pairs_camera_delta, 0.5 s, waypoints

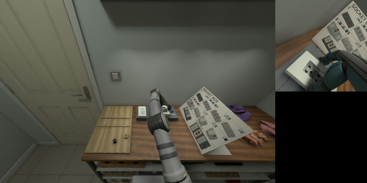R 241 160 822, 0 82 58, 100 0 0, 65, tips 12 -2 105, 20 75 106, 6 75 105. Base. Camera 677, 0 -82 -57

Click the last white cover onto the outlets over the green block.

position x=+2 y=+8 z=+7 rotation rx=+6.2 ry=+0.6 rz=-0.9 grip=-14 thumb thumb_x=+0 thumb_y=+20 thumb_z=+1 index index_x=-1 index_y=-11 index_z=+0 middle middle_x=+0 middle_y=-11 middle_z=-1 | base forward=+0 left=+0 turn_left=+0.0
